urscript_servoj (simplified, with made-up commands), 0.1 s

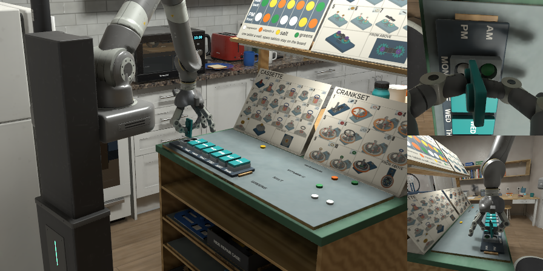R joints -19 41 3 112 -9 28 24, 532 194 80, 3 4 -100, 99 -15 3, 9, tips 0 -21 160, 30 95 177, 0 12 157, -30 95 176. Torso joints 916. Base. Camera -734 -1243 702, 65 69 -32, 73 -68 0
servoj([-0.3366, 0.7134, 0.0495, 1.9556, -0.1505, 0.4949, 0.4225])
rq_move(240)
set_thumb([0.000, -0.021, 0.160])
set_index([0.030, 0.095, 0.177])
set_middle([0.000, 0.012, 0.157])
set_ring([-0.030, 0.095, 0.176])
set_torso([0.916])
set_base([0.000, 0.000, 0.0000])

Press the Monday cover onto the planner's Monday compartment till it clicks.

servoj([-0.3166, 0.6944, 0.0633, 1.9580, -0.1613, 0.4973, 0.3866])
rq_move(255)
set_thumb([0.000, 0.001, 0.147])
set_middle([0.000, -0.013, 0.144])
set_base([0.000, 0.000, 0.0002])
